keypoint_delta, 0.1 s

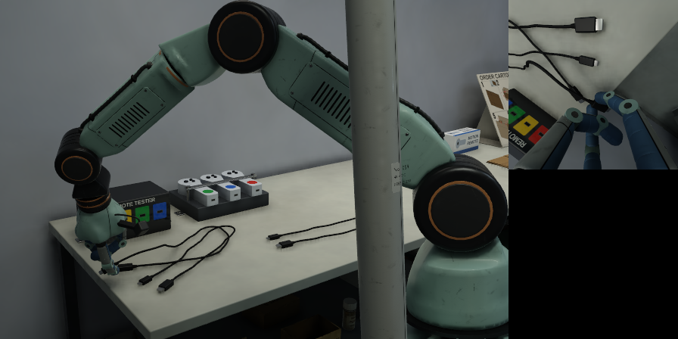R -266 484 980, 8 94 33, -79 26 -55, 19, tips 0 28 102, 11 5 148, -12 4 148. Base. Camera 525, 0 29 96, 100 -1 0

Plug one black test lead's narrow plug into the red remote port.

R514485521501504491505500499t500500501i479497489m521497489 B500500500
